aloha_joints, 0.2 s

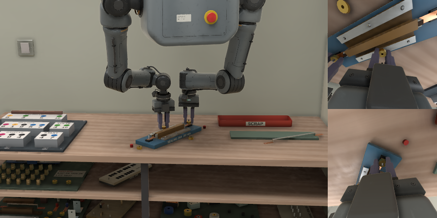R joints 6 -5 -20 80 42 -86 -3, 442 -138 49, 1 0 -100, -33 -94 0, 21. L joints 20 0 -38 69 -69 -77 -73, 392 -3 49, 0 0 -100, -3 100 0, 21. Torso joints 635. Base. Camera -1661 488 713, 94 -23 -27, -24 -97 -1
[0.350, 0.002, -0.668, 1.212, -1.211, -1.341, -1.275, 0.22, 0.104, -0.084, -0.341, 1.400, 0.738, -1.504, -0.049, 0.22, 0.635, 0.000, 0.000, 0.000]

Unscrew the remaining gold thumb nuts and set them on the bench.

[0.328, -0.007, -0.645, 1.224, -1.181, -1.365, -1.218, 0.00, 0.095, -0.073, -0.342, 1.413, 0.687, -1.511, -0.105, 0.00, 0.635, 0.000, 0.000, 0.000]
